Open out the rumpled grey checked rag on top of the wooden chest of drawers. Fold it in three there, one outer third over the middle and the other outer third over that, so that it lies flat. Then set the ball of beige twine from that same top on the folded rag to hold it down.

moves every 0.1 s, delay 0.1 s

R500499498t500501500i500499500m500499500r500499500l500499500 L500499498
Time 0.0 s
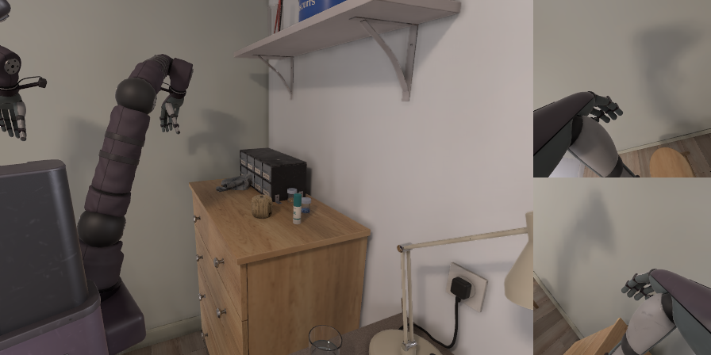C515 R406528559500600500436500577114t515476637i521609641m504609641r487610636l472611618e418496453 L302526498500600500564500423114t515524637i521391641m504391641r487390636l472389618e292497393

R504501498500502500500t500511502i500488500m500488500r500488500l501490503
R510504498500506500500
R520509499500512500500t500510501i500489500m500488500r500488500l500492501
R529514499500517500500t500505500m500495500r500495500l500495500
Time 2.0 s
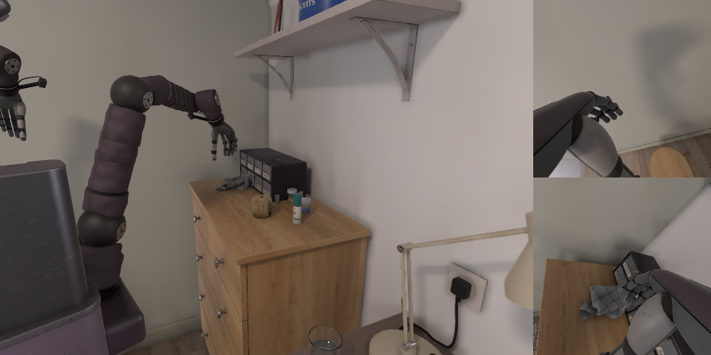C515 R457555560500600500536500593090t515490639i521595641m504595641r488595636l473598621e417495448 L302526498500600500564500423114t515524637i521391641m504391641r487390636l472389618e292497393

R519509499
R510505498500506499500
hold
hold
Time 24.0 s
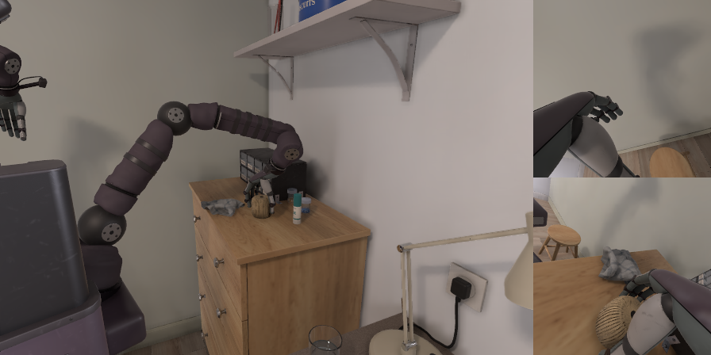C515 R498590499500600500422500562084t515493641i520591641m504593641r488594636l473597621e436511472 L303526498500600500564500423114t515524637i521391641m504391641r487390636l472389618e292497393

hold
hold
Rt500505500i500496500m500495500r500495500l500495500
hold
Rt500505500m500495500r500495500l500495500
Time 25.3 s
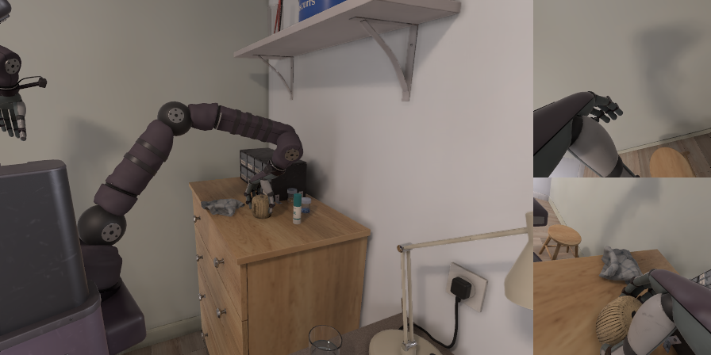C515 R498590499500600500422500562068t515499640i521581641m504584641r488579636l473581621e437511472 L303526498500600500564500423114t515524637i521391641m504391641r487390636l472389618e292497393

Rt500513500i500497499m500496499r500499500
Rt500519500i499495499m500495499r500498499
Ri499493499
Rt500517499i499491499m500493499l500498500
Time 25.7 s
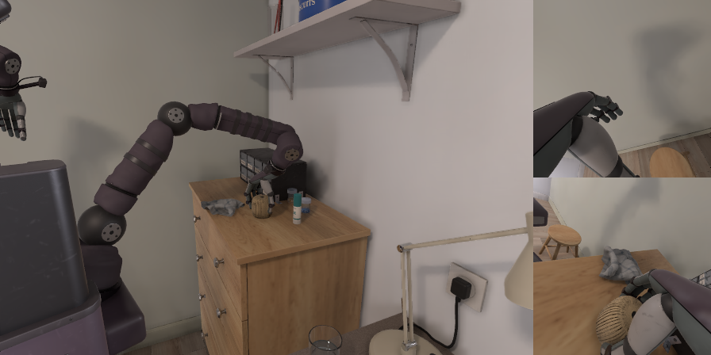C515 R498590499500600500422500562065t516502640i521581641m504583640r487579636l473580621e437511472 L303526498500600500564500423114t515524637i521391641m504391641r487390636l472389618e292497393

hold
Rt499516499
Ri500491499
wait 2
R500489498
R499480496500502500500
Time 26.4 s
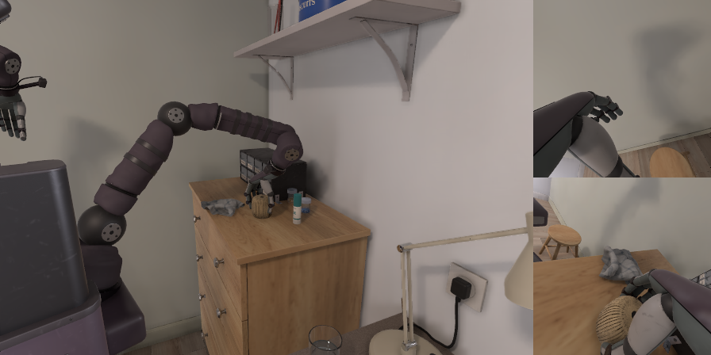C515 R498590499500600500422500562064t516502640i521580641m504583640r487578636l473578621e437511472 L303526498500600500564500423114t515524637i521391641m504391641r487390636l472389618e292497393

R498472485500507500500
R497472473500512500500
R496479462500517500500
R495488456500521500500
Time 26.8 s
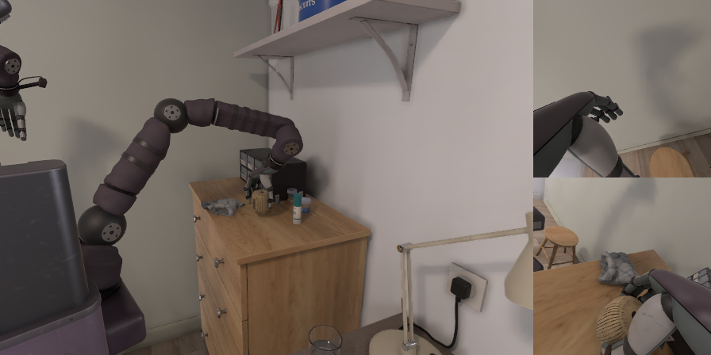C515 R498585497500600500424500565064t516502640i521580641m504583640r487578636l473578621e434508469 L303526498500600500564500423114t515524637i521391641m504391641r487390636l472389618e292497393

R494495452500523500500
R494499451500523500500
R494500450500523500500
R494501451500523500500
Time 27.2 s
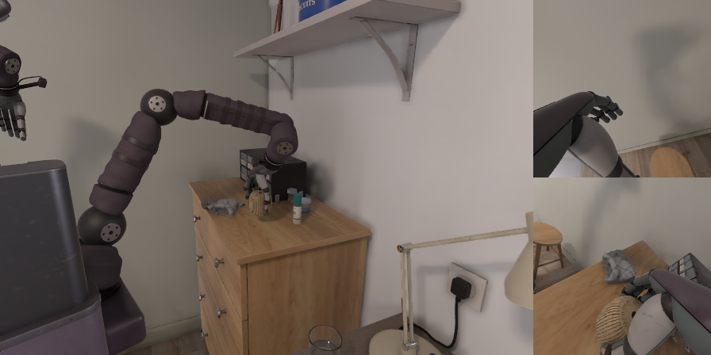C515 R496581482500600500442500582064t516502640i521580641m504583640r487578636l473578621e429502460 L303526498500600500564500423114t515524637i521391641m504391641r487390636l472389618e292497393

R494501450500523500500t498516499
R494502451500523500500
R495508453500522500500
R495516458500520500500
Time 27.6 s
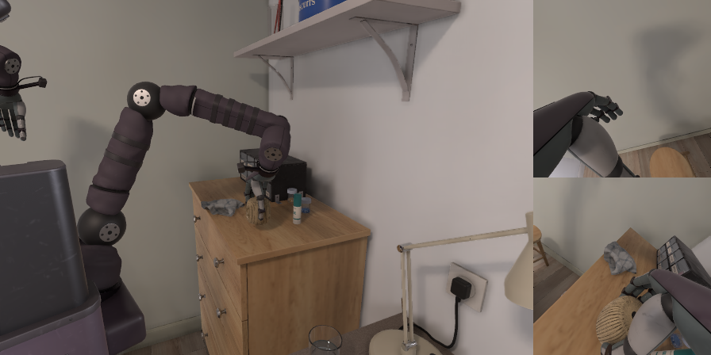C515 R495582466500600500465500594064t515502640i521580641m504583640r487579636l473578621e424498453 L303526498500600500564500423114t515524637i521391641m504391641r487390636l472389618e292497393

R496521470500514500500
R497522482500508500500
R499516492
hold
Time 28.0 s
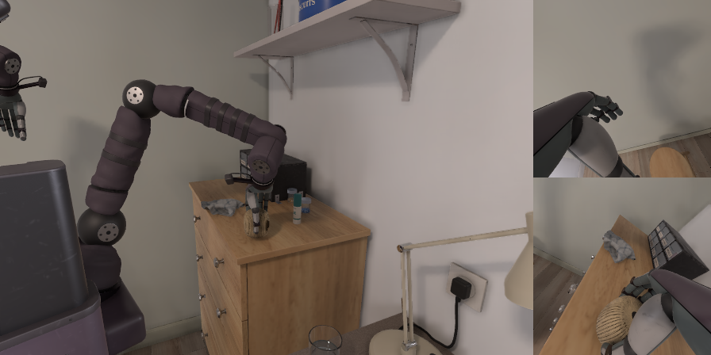C515 R494588456500600500482500598064t515502640i521580641m504583640r487579636l473578621e423497452 L303526498500600500564500423114t515524637i521391641m504391641r487390636l472389618e292497393

hold
R499500498
hold
hold
Rt499512499i499493499m501495499r501498500
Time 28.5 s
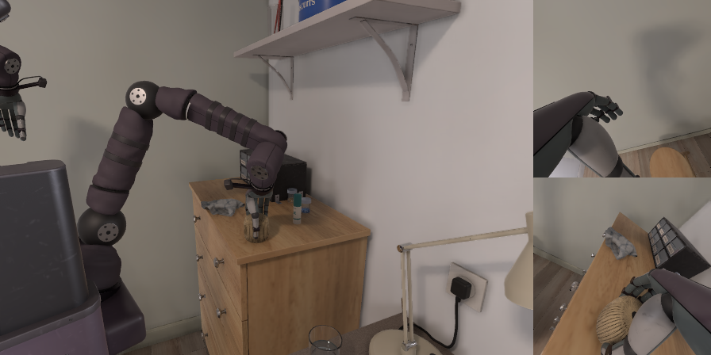C515 R494590455500600500483500598064t515502640i521580641m504583640r487579636l473578621e424498453 L303526498500600500564500423114t515524637i521391641m504391641r487390636l472389618e292497393

Rt500504500i500498500m500498500r500499500
R499500500t500499500i500501500m500501500r500501500l500501500
Rt500497500i500503500m500503500r500503500l500504500
Rt500495500i500505500m500505500r500505500l500506500
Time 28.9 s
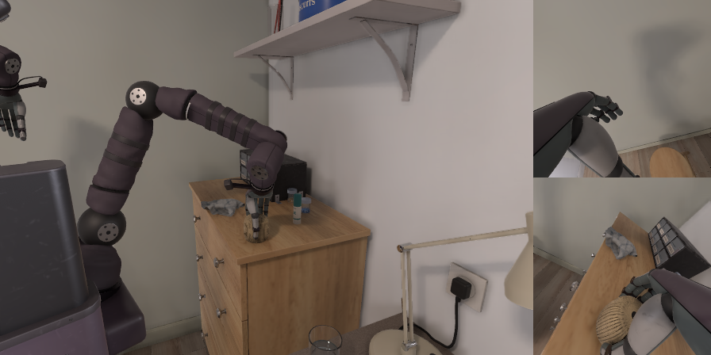C515 R494590455500600500483500598067t516501640i521582641m504584641r487580636l473578621e424498453 L303526498500600500564500423114t515524637i521391641m504391641r487390636l472389618e292497393

Rt500486500i500514500m500513500r500516500l500515500
Rt500489500i500511500m500509500r500514500
Rm500505500r500509500
Rt500500499l500506500
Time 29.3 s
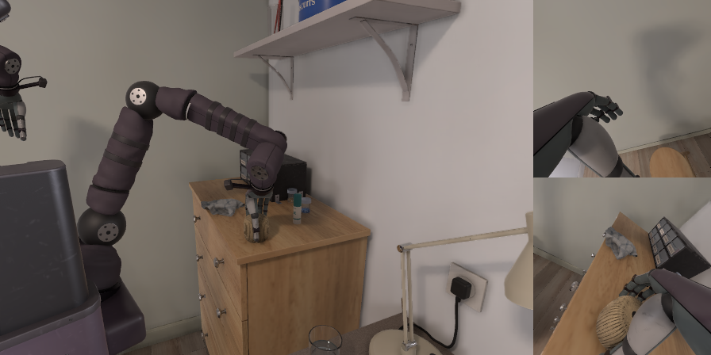C515 R494591455500600500483500598091t515489640i521594641m504595641r487595636l473593621e424498453 L303526498500600500564500423114t515524637i521391641m504391641r487390636l472389618e292497393

Rm500499500l500504500
Rt500501500
hold
R499497499
R499490499
R499480499
R499467499
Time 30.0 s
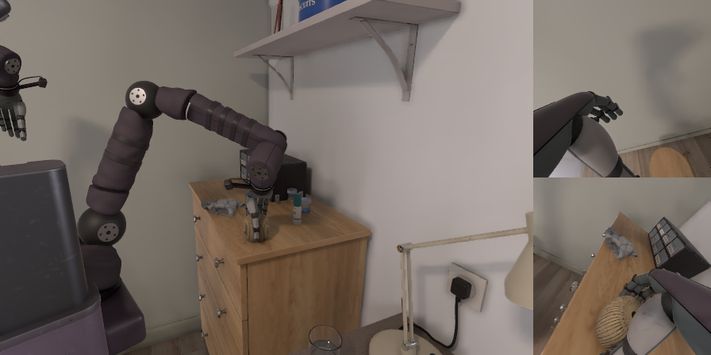C515 R494590455500600500483500598091t515489640i521595641m504595641r487595636l473598621e424498453 L303526498500600500564500423114t515524637i521391641m504391641r487390636l472389618e292497393

R500458499
R499456499e484493489
R499462499
R499474499
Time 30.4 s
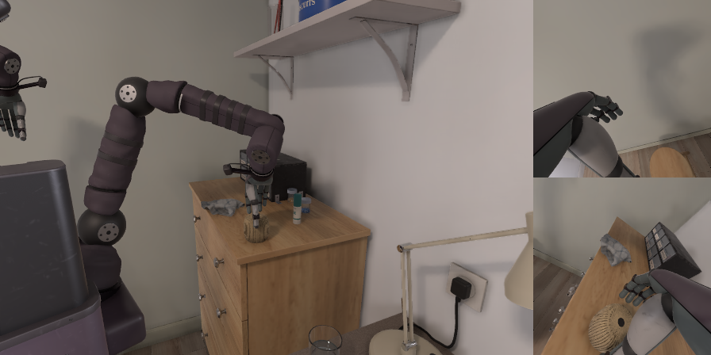C515 R494581455500600500483500598091t515489640i521595641m504595641r487595636l473598621e419495449 L303526498500600500564500423114t515524637i521391641m504391641r487390636l472389618e292497393

hold
hold
hold
hold
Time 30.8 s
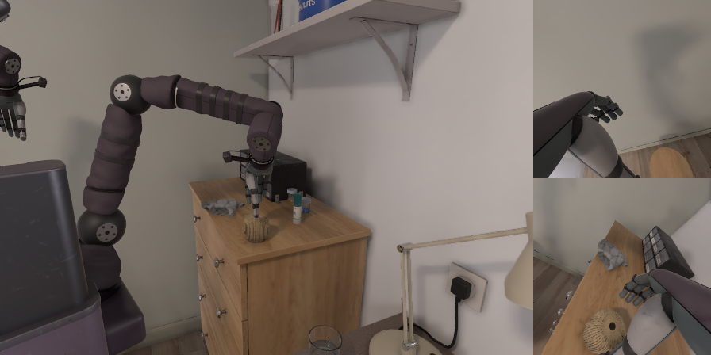C515 R494573455500600500483500598091t515489640i521595641m504595641r487595636l473598621e418495448 L303526498500600500564500423114t515524637i521391641m504391641r487390636l472389618e292497393

hold
R499496499 L499497499
R499490499e499491500 L499491499e500491500
R499481499e499482500 L499482499e500482500
R499474499e499474500 L499474499e500474499
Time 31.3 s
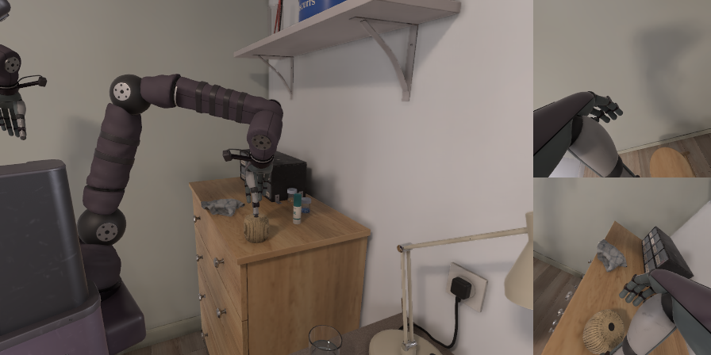C515 R494571455500600500483500598091t515489640i521595641m504595641r487595636l473598621e417494447 L303525498500600500564500423114t515524637i521391641m504391641r487390636l472389618e292496393

R500472499e500471500 L499473499e500471499
R499477499e500476500 L499478499e500476499
Re500485501
R499494499
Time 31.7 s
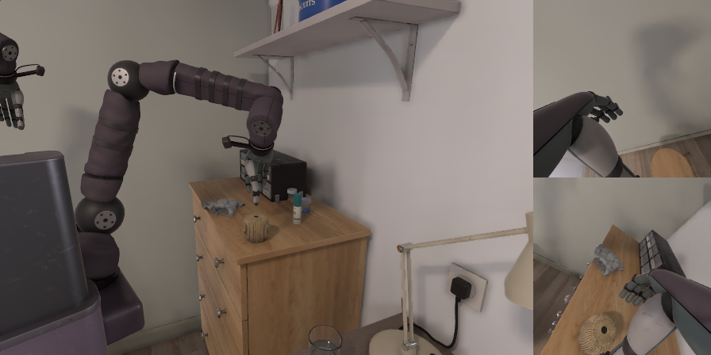C515 R494563455500600500483500598091t515489640i521595641m504595641r487595636l473598621e417486447 L303517498500600500564500423114t515524637i521391641m504391641r487390636l472389618e292488393

hold
L499498499
hold
hold
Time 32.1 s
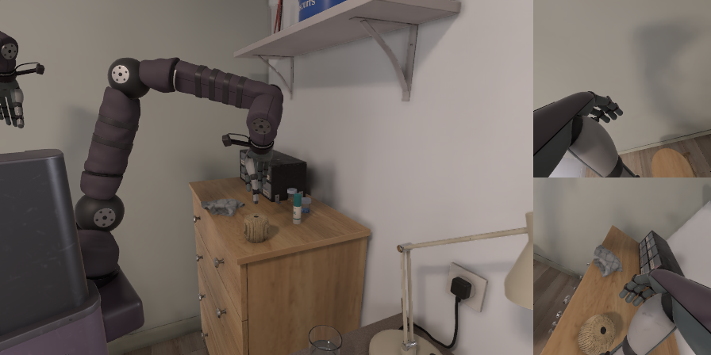C515 R494563455500600500483500598091t515489640i521595641m504595641r487595636l473598621e418485448 L303516498500600500564500423114t515524637i521391641m504391641r487390636l472389618e292487393

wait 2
Rt500498500i499503500m500489498r500496499
Rt500493499i497508500m500469487r501472493l499485501
Rt500489498i495512500m501450463r502446470l499455493
Rt500489498i495511500m502454451r503445444l503436464
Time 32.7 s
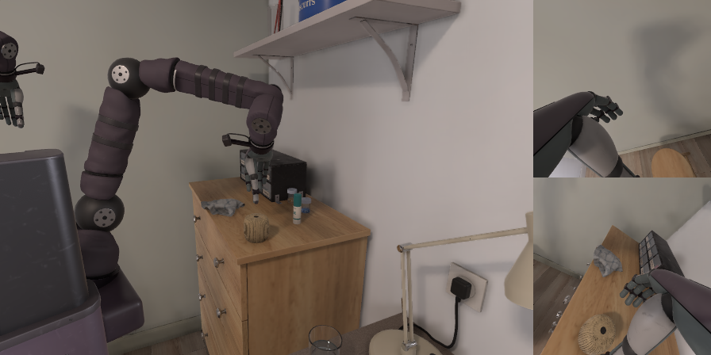C515 R494563455500600500483500598088t515487640i520598641m504581637r488586635l472594621e418485448 L303516498500600500564500423114t515524637i521391641m504391641r487390636l472389618e292487393

Rm502474455r500468449l506452445
Rt500497499m501492476r501490471l505482455
Rm501499490r502499492l503498479
Rr501500493l501501492
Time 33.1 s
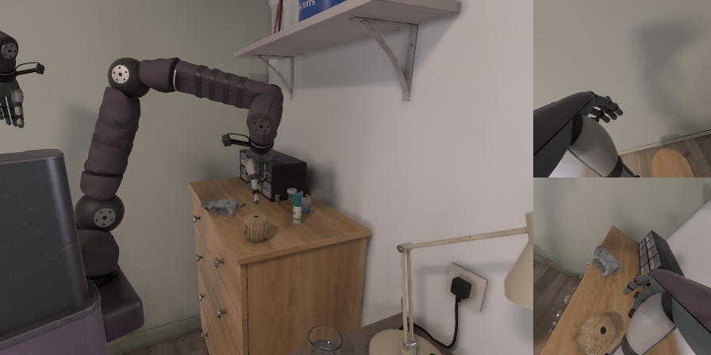C515 R494563455500600500483500598082t515476637i515609641m506535583r490532577l477531570e418485448 L303516498500600500564500423114t515524637i521391641m504391641r487390636l472389618e292487393

hold
hold
R499499500
R497499501499500500500
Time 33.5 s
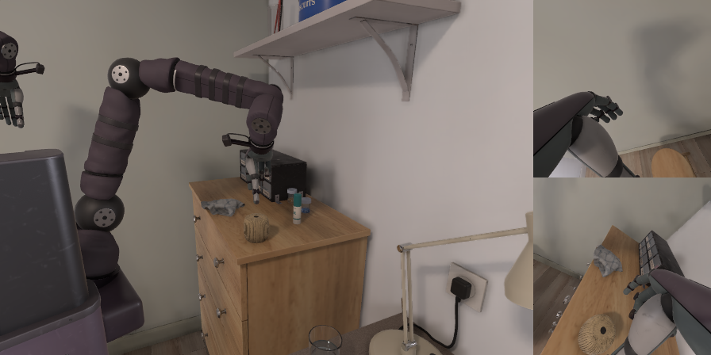C515 R494563455500600500483500598082t515476637i515609641m506536580r491532571l478532563e418485448 L303516498500600500564500423114t515524637i521391641m504391641r487390636l472389618e292487393

R496498503498500501500
R494498505497500502500
R493498506496500503500e494498491
R492498507495500503500e493497487
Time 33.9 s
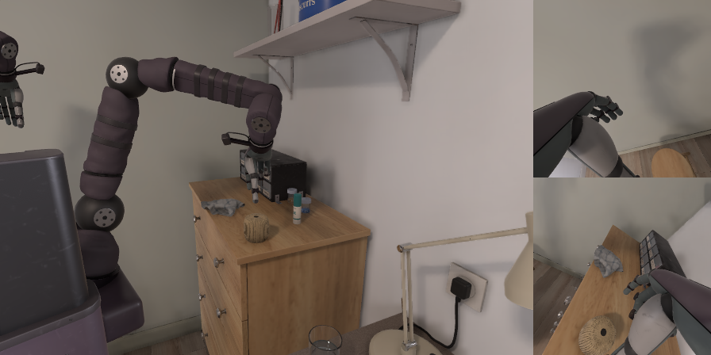C515 R493562456499600498483501598082t515476637i515609641m506536580r491532570l478532562e417484447 L303516498500600500564500423114t515524637i521391641m504391641r487390636l472389618e292487393

R491498508495499503500e493497484
R491498509494499503500e493496483
R491498510494499503500e494497481
R491498511494500502500e495497478
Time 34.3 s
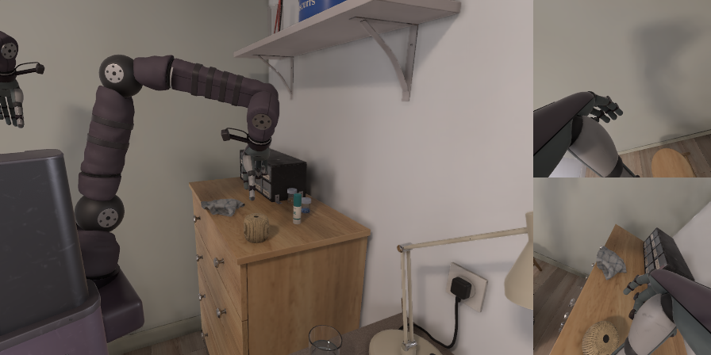C515 R490562458495600493482506598082t515476637i515609641m506536580r491532570l478532562e415483443 L303516498500600500564500423114t515524637i521391641m504391641r487390636l472389618e292487393

R492498512494500502500e496498475
R493498513494500501500e499500472
R495499515494500501500e502501469
R496500516494500500500e506503467
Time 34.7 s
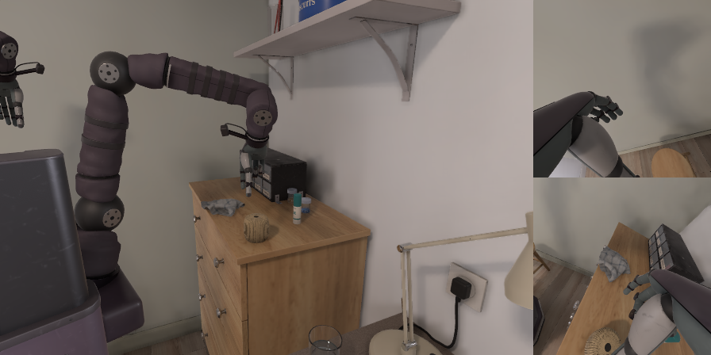C515 R488562461493599487482512598082t515476637i515609641m506536580r491532570l478532562e413483436 L303516498500600500564500423114t515524637i521391641m504391641r487390636l472389618e292487393

R498501517495500499500e510505466
R500502519496501499500e514508465
R501503522497501498500e518510465
R502505525e523513466
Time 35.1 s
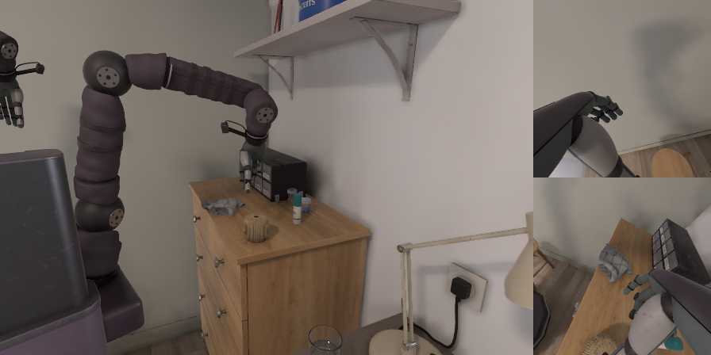C515 R487562466493598480482518597082t515476637i515609641m506536580r491532570l478532562e416484425 L303516498500600500564500423114t515524637i521391641m504391641r487390636l472389618e292487393

R503506528500501498500e527515467
R504507531501501498500e531518470
R504508534502502498500e533521473
R503509537503502498500e536523477
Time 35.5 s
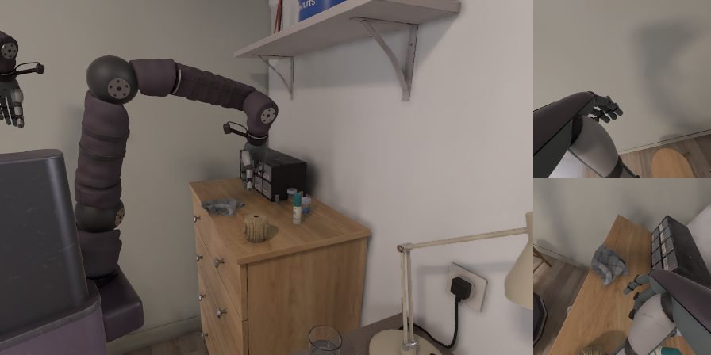C515 R488564475494597479483520596082t515476637i515609641m506536580r491532570l478532562e424488415 L303516498500600500564500423114t515524637i521391641m504391641r487390636l472389618e292487393

R501509539505502498500e537525480
R500509541506501499500e538527484
R498510542506501500500e538528488
R496509543506501500500e538528493
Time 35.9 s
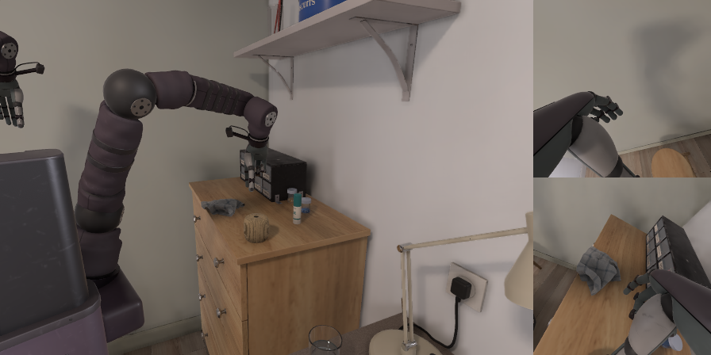C515 R489567488495598482485517597082t515476637i515609641m506536580r491532570l478532562e435496409 L303516498500600500564500423114t515524637i521391641m504391641r487390636l472389618e292487393

R494509543507501501500e536528496
R492508542507501501500e534527499
R491508539507501502500e531527501
R490507537506500502500e528525503
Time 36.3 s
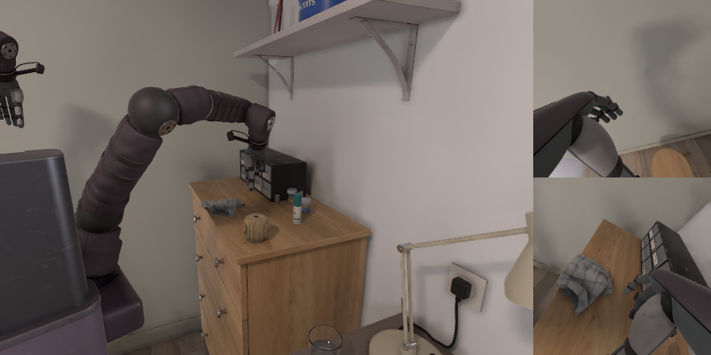C515 R488570502494599489486510598082t515476637i515609641m506536580r491532570l478532562e447504407 L303516498500600500564500423114t515524637i521391641m504391641r487390636l472389618e292487393

R490506533506500502500e525523505
R490504530505500502500e521520505
R491503525505500502500e517517505
R492502520e514514504
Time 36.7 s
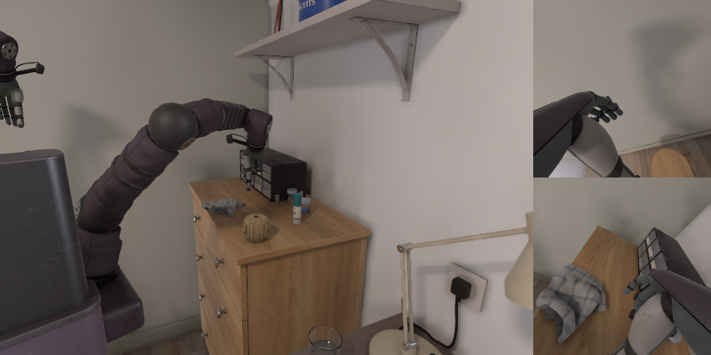C515 R485573513491599495486504599082t515476637i515609641m506536580r491532570l478532562e455512409 L303516498500600500564500423114t515524637i521391641m504391641r487390636l472389618e292487393

R493502514503500501500e510510503
R495501509e506506502
R497500504
hold
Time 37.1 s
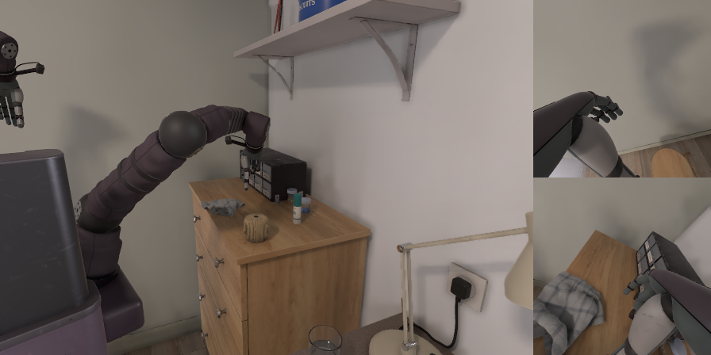C515 R483573519490599498486501599082t515476637i515609641m506536580r491532570l478532562e459515410 L303516498500600500564500423114t515524637i521391641m504391641r487390636l472389618e292487393

hold
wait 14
Li499500500m500506500r500501500
Li497500500m500528495r500518500l499507503
Li495500500m501563471r501555486l499539507
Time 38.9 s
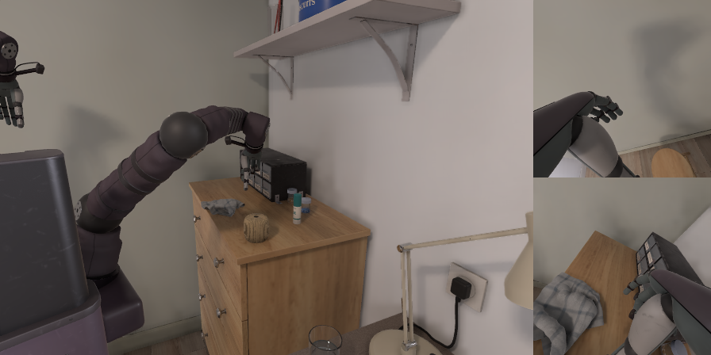C515 R483573519490599498486500599082t515476637i515609641m506536580r491532570l478532562e459516410 L303516498500600500564500423114t515524637i521391641m504392640r487390636l472389618e292487393

Li495500500m502562452r503574451l502574485
Lm502540453r503553441l507570449
Lr503522456l509535442
Lm501503490l504504464
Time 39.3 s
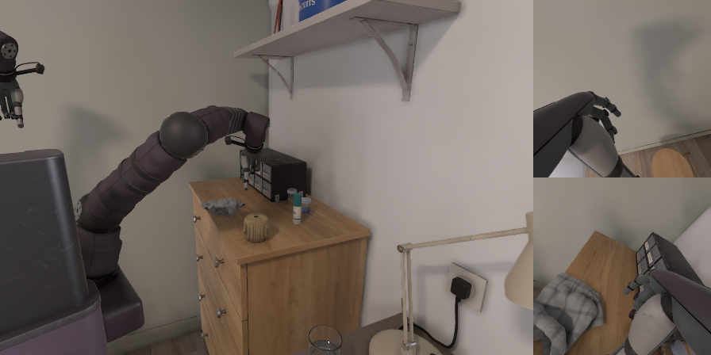C515 R483573519490599498486500599082t515476637i515609641m506536580r491532570l478532562e459516410 L303516498500600500564500423084t515525637i515391641m506461595r490465592l474464603e292487393

Lm500501492r501501492l500499489
Lr500499494l500500495
Ll500500496
L499501501501500500500
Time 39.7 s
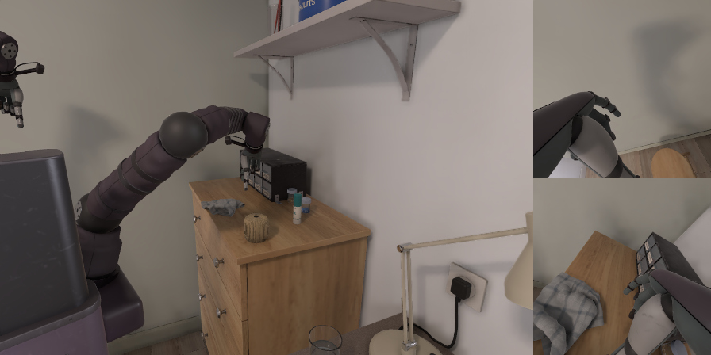C515 R483573519490599498486500599082t515476637i515609641m506536580r491532570l478532562e459516410 L303516498500600500564500423082t515525637i515391641m506464581r492468572l478469566e292487393

L501502505502499500500
L502505512504499500500
L505508519506498501500
L508512526508498501500
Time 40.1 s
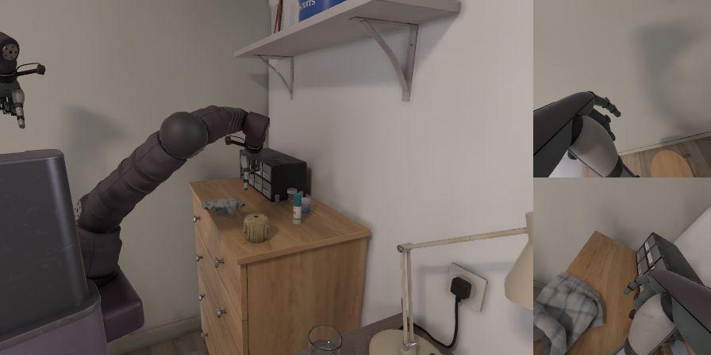C515 R483573519490599498486500599082t515476637i515609641m506536580r491532570l478532562e459516410 L303517499500600502564501423082t515525637i515391641m506465580r491467570l478468563e292487393

L512515533510498501500
L517518540512499500500e502507524
L522520546514499500500e502508528
L528523551516500499500e503510531
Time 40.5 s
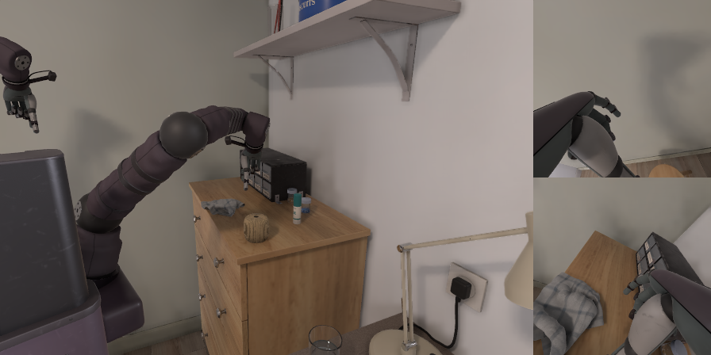C515 R483573519490599498486500599082t515476637i515609641m506536580r491532570l478532562e459516410 L306521509499599511566509425082t515525637i515391641m506465580r491467570l478468563e293488398

L536526554518502497500e506511533
L545528557520504496500e508513535
L555530558522506493500e511515537
L565531558523508491500e513516539
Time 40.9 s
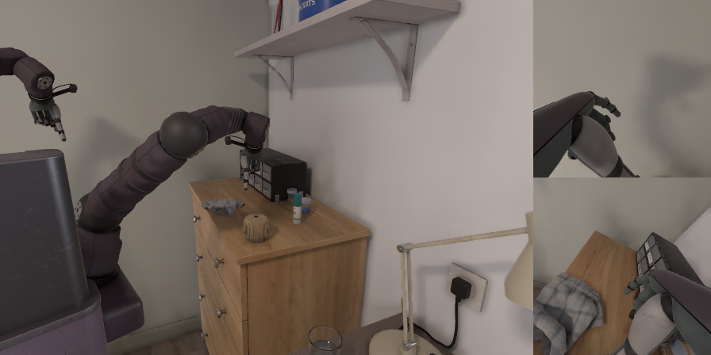C515 R483574520490599498486500599082t515476637i515609641m506536580r491532570l478532562e459516410 L317528527501596528565521427082t515525637i515391641m506465580r491467570l478468563e294491409

L575531556524512489500e516518540
L587529552524516487500e518520540
L596525545524520485500e521522539
L604519536524524483500e523522536
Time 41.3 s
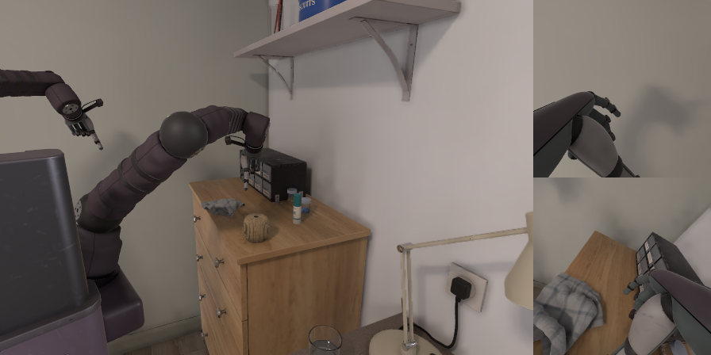C515 R483573520490599498486500599082t515476637i515609641m506536580r491532570l478532562e459515410 L339538547515586550560532427082t515525637i515391641m506465580r491467570l478468563e299497421

L606510526523527483500e524521532
L605502515521530484500e524519528
L600494505519532486500
L595488495517533488500
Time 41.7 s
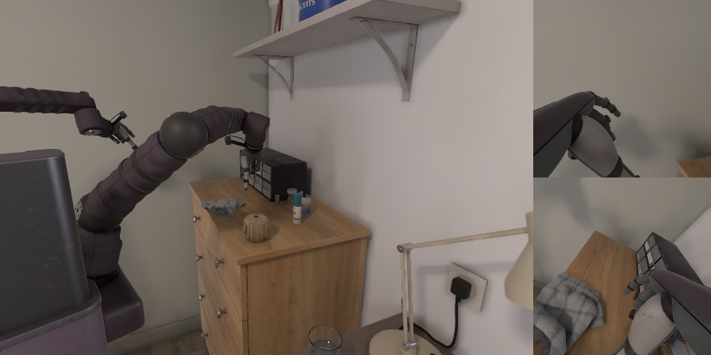C515 R483573520490599498486500599082t515476637i515609641m506536580r491532570l478532562e459515410 L373541558543567561546541422082t515525637i515391641m506465580r491467570l478468563e306504432

L590485487515534491500e523513516
L585485479513534494500e523512514
L580487473510534497500e524511512
L575492467507534500500e522512511
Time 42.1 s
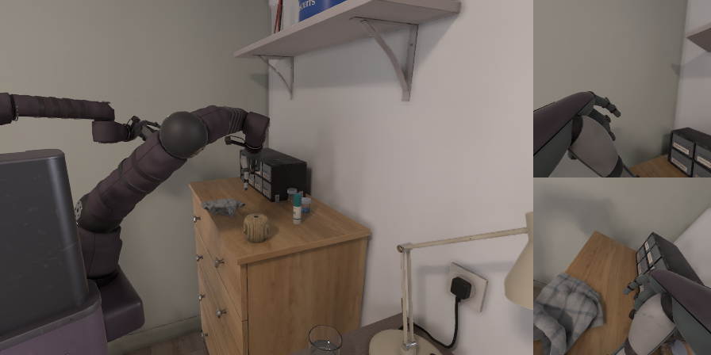C515 R483573520490599498486500599082t515476637i515609641m506536580r491532570l478532562e459515410 L404537555570551550522551417082t515525637i515391641m506465580r491467570l478468563e313508437

L569500463503533503500e522512511
L562507461501532506500e521513511
L555515459498530510500e521513510
L547521461496527513500e521513509
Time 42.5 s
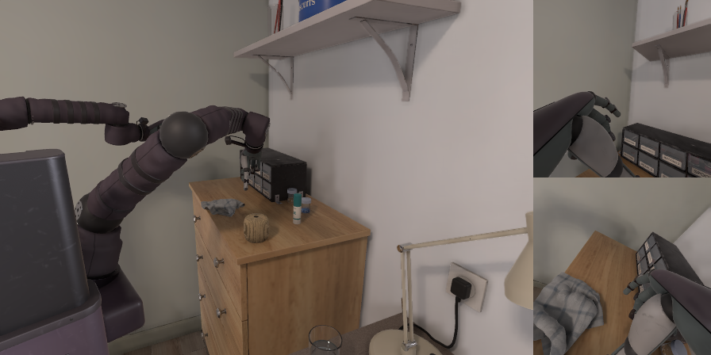C515 R483573520490599498486500599082t515476637i515609641m506536580r491532570l478532562e459515410 L427536543583551525490556418082t515525637i515391641m506465580r491467570l478468563e320511440

L539526462494524516500e522512508
L531530466493520518500e523512507
L524532470493516520500e523512506
L517534475493512522500e522512505
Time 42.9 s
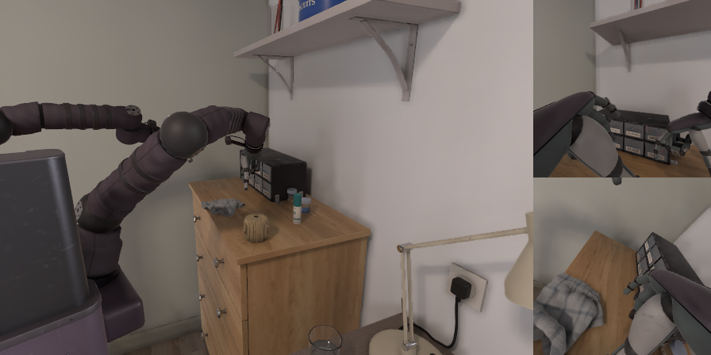C515 R483573520490599498486500599082t515476637i515609641m506536580r491532570l478532562e459515410 L441544529577564499460547422082t515525637i515391641m506465580r491467570l478468563e326514443

L512532480493508523500e522511505
L506531485494505523500e521511504
L502529490495501523500e521511504
L499527494497498523500e520511503
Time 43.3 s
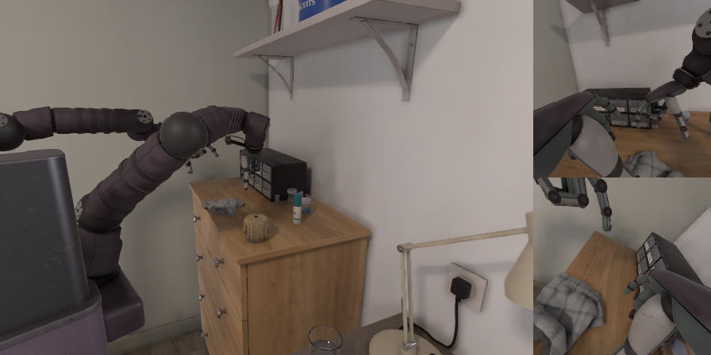C515 R483573519490599498486500599082t515476637i515609641m506536580r491532570l478532562e459515410 L445555522559579485441529424082t515525637i515391641m506465580r491467570l478468563e333518444

L496523497498496522500e520510502
L494520500499494520500e519510502
L492516503500492519500e517510502
L492514504501491517500e516510502
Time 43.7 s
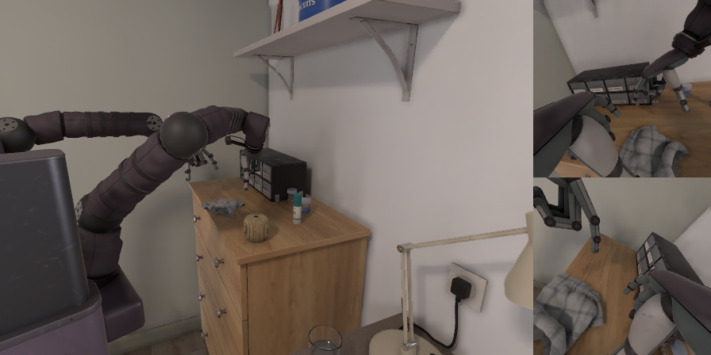C515 R483573519490599498486500599082t515476637i515609641m506536580r491532570l478532562e459515410 L444563520541590483438514423082t515525637i515391641m506465580r491467570l478468563e338521445

L491510506502490515500e515508502
L491507506502490513500e514508501
L492505506502491512500e514508499
L493503505503492510500e513507500
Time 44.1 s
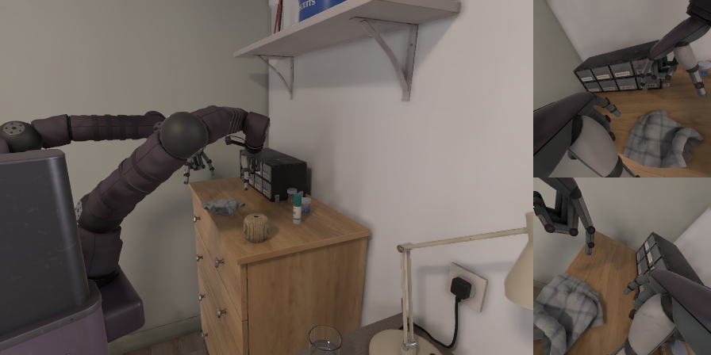C515 R483573519490599498486500599082t515476637i515609641m506536580r491532570l478532562e459515410 L440568522524596487446503416082t515525637i515391641m506465580r491467570l478468563e342523445

L493503505503493508500e510505500
L494502505503494506500e508505500
L495501503502495505500e507505500
L497500502502496504500e506504500
